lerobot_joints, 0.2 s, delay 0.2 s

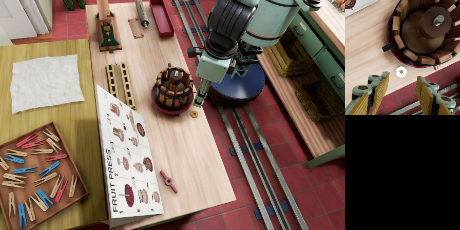R joints -43 47 103 -1 31 78, 599 532 146, 0 -2 -100, -55 -83 1, 55. Torso joints 143. Camera 889 945 816, -21 -45 -87, -96 25 11
{"j1.pos": -43.4, "j2.pos": 46.7, "j3.pos": 102.7, "j4.pos": -1.5, "j5.pos": 31.2, "j6.pos": 78.3, "grip.pos": 31, "t1.pos": 143.4}

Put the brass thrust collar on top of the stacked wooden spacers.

{"j1.pos": -43.4, "j2.pos": 52.7, "j3.pos": 102.9, "j4.pos": 0.2, "j5.pos": 24.4, "j6.pos": 77.5, "grip.pos": 31, "t1.pos": 143.5}
